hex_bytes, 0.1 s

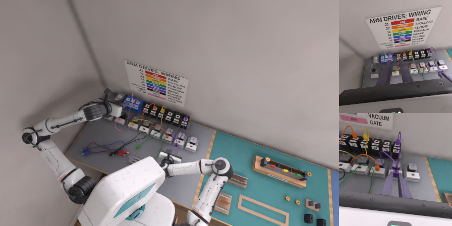R 75 1159 432, 29 61 74, 93 0 -36, 17. L -224 843 555, 25 72 65, 94 0 -35, 27. Base. Camera 1274, 2 86 51, 100 -3 0

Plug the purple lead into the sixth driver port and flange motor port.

83F7F98E4800800800FFF800800800800800800CA0800800800
